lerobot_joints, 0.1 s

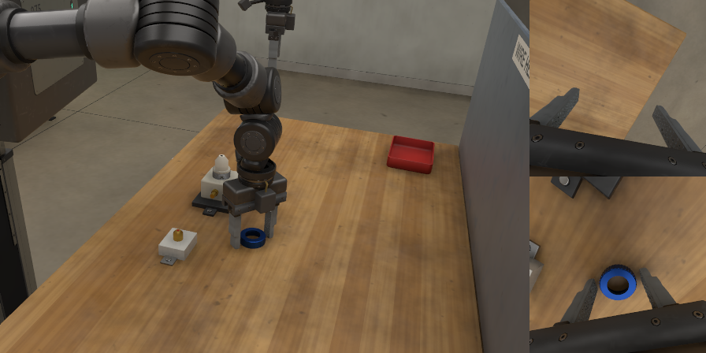R joints 103 10 -129 94 -53 11 -136, 535 -130 13, 0 0 -100, 78 62 0, 64. L joints -50 137 49 99 -74 26 139, 521 389 215, 0 0 -100, 0 100 0, 110. Torso joints 760. Base. Camera 603 -946 575, -6 88 -47, 99 10 6
{"right_j1.pos": 102.9, "right_j2.pos": 10.3, "right_j3.pos": -129.2, "right_j4.pos": 93.7, "right_j5.pos": -52.5, "right_j6.pos": 10.6, "right_j7.pos": -136.0, "right_grip.pos": 58, "left_j1.pos": -50.4, "left_j2.pos": 137.1, "left_j3.pos": 49.3, "left_j4.pos": 99.0, "left_j5.pos": -74.4, "left_j6.pos": 25.8, "left_j7.pos": 139.4, "left_grip.pos": 100, "t1.pos": 759.9, "forward.pos": 0.0, "left.pos": 0.0, "turn_left.pos": 0.0}

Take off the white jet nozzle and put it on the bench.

{"right_j1.pos": 104.3, "right_j2.pos": 10.5, "right_j3.pos": -128.7, "right_j4.pos": 94.6, "right_j5.pos": -53.2, "right_j6.pos": 11.4, "right_j7.pos": -135.7, "right_grip.pos": 58, "left_j1.pos": -50.4, "left_j2.pos": 137.0, "left_j3.pos": 49.3, "left_j4.pos": 99.0, "left_j5.pos": -74.4, "left_j6.pos": 25.8, "left_j7.pos": 139.4, "left_grip.pos": 100, "t1.pos": 760.1, "forward.pos": 0.0, "left.pos": 0.0, "turn_left.pos": 0.0}
